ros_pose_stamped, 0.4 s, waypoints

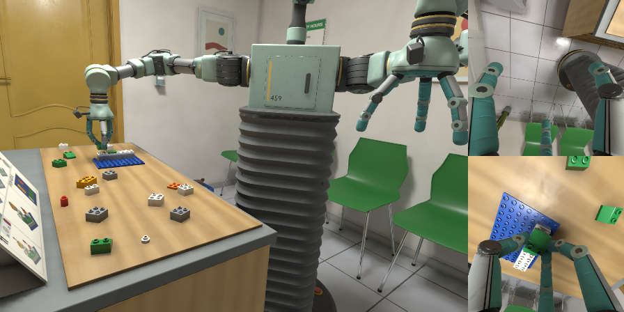R 147 -674 75, 0 0 -100, -67 -74 0, 20, tips 0 -37 147, 7 5 145, -7 5 145. L 482 226 249, 0 0 -100, 0 -100 0, 142, tips 0 82 147, 71 -41 147, -71 -41 147. Base. Camera 1025 23 298, -95 -20 -23, -22 97 6
right_pose: {position: {x: 0.1465, y: -0.6745, z: 0.0752}, orientation: {x: -0.933, y: 0.360, z: 0.001, w: 0.002}}
right_gripper: {position: 0.0203}
right_thumb: {thumb_x: 0.0000, thumb_y: -0.0375, thumb_z: 0.1469}
right_index: {index_x: 0.0072, index_y: 0.0050, index_z: 0.1446}
right_middle: {middle_x: -0.0067, middle_y: 0.0047, middle_z: 0.1449}
left_pose: {position: {x: 0.4816, y: 0.2260, z: 0.2492}, orientation: {x: -1.000, y: 0.000, z: 0.001, w: 0.000}}
left_gripper: {position: 0.1421}
left_thumb: {thumb_x: 0.0000, thumb_y: 0.0820, thumb_z: 0.1466}
left_index: {index_x: 0.0711, index_y: -0.0410, index_z: 0.1465}
left_middle: {middle_x: -0.0711, middle_y: -0.0410, middle_z: 0.1465}
base: {forward: 0.0000, left: 0.0000, turn_left: 0.000}

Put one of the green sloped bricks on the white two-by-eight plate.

right_pose: {position: {x: 0.1458, y: -0.6746, z: 0.0673}, orientation: {x: -0.933, y: 0.360, z: 0.001, w: 0.002}}
right_gripper: {position: 0.0055}
right_thumb: {thumb_x: 0.0000, thumb_y: -0.0235, thumb_z: 0.1428}
right_index: {index_x: 0.0061, index_y: -0.0038, index_z: 0.1417}
right_middle: {middle_x: -0.0056, middle_y: -0.0051, middle_z: 0.1418}
left_pose: {position: {x: 0.4812, y: 0.2260, z: 0.2496}, orientation: {x: -1.000, y: 0.000, z: 0.001, w: 0.000}}
base: {forward: 0.0000, left: 0.0001, turn_left: 0.000}
